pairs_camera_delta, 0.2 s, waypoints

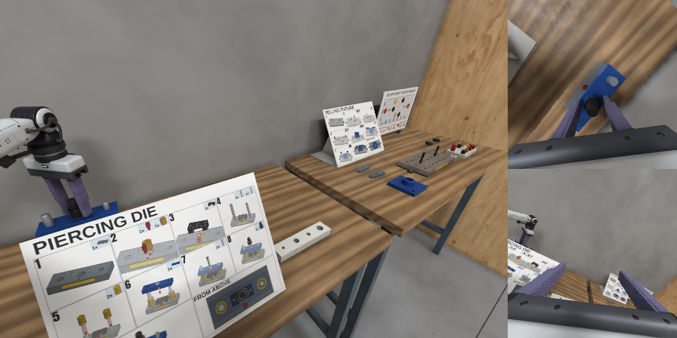R 255 -48 104, -34 -38 86, 84 -53 10, 128. L -503 117 622, -1 88 47, -98 -9 15, 52. Base. Head 28 28. Camera 1401, 0 -88 -47

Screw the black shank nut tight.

L: grip=-40 | base forward=+0 left=+0 turn_left=+0.0
